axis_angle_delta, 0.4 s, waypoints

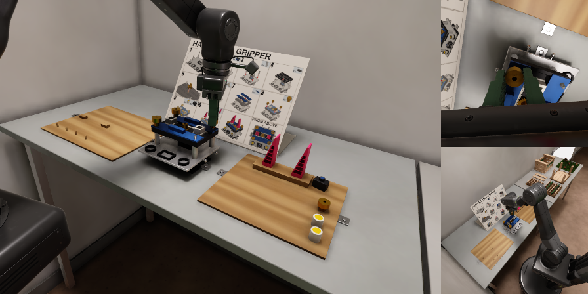R 535 -266 112, 0 0 -100, -98 -19 0, 23. Base. Camera -116 -477 399, 85 24 -47, 31 -95 7

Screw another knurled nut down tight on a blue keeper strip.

position: 0.0 0.0 -0.1; rotation: 0.00 0.00 -1.00 51.8; gripper: 0.1
base: 0.0 0.0 0.0
